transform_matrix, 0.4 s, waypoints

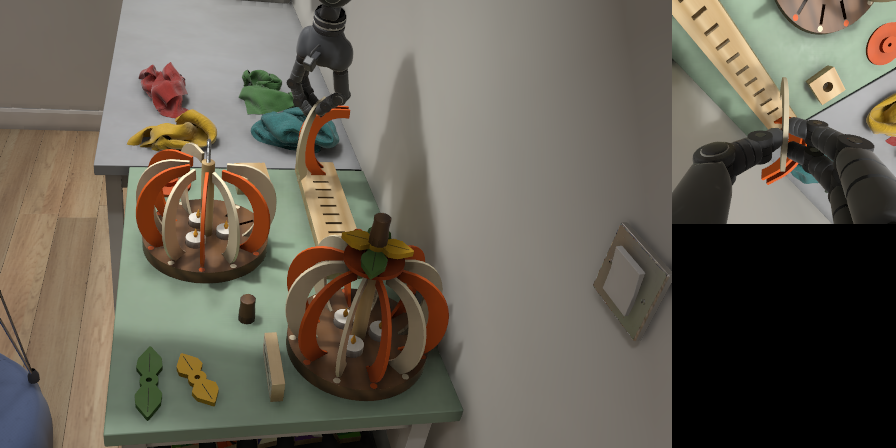R 859 74 233, 3 21 -98, -81 58 10, 0, tips 0 -11 176, 15 12 178, -15 11 177. Base. Camera 579 -1171 830, 23 79 -57, 97 -19 13
matrix: -0.587 -0.809 0.027 0.859 -0.789 0.579 0.206 0.074 -0.182 0.100 -0.978 0.233; gripper: 0.000; thumb: 0.000 -0.011 0.176; index: 0.015 0.012 0.178; middle: -0.015 0.011 0.177
base: 0.000 0.000 0.000

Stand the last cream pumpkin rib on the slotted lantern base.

matrix: 0.178 -0.977 -0.117 0.814 -0.968 -0.195 0.155 0.052 -0.175 0.086 -0.981 0.232; thumb: 0.000 0.014 0.163; index: 0.015 -0.009 0.168; middle: -0.015 -0.007 0.169
